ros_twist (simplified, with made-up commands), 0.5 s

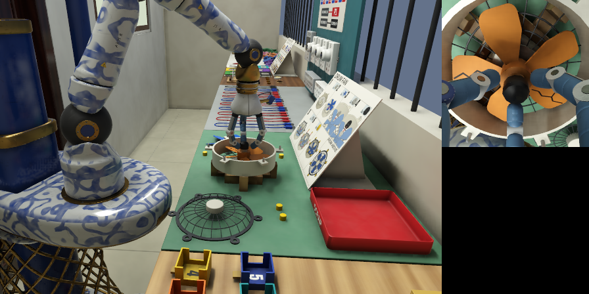R 356 292 908, 0 0 -100, 43 -90 -1, 35, tips 0 -26 147, 22 13 147, -23 13 146. Base. Camera 612 -569 1256, -33 87 -38, 93 36 1

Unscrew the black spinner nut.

twist: {linear: {x: 0.000, y: -0.001, z: 0.000}, angular: {x: 0.00, y: 0.01, z: -1.50}}
gripper: {position: 0.023}
thumb: {thumb_x: 0.000, thumb_y: 0.014, thumb_z: 0.000}
index: {index_x: -0.013, index_y: -0.008, index_z: 0.000}
middle: {middle_x: 0.011, middle_y: -0.006, middle_z: 0.002}
cmd_vel: {linear: {x: 0.000, y: 0.000}, angular: {z: 0.000}}
